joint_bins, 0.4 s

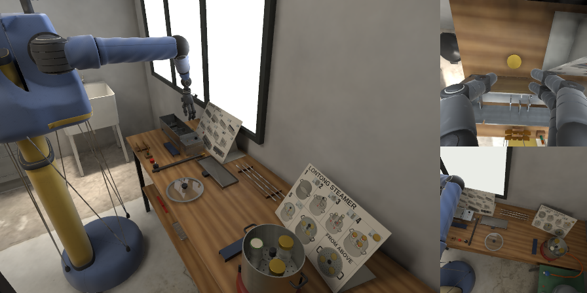R joints 89 3 -120 70 -61 10 -106, 844 81 139, -2 0 -100, -8 -100 0, 67, tips 0 -45 176, 15 44 178, -15 44 178. Torso joints 899. Base. Camera -15 -1479 916, 51 69 -51, 80 -60 -1

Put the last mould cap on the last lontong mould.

110 120 120 103 139 127 117 112 128 128 128 128 128 128 128 128 128 128 128 128 128
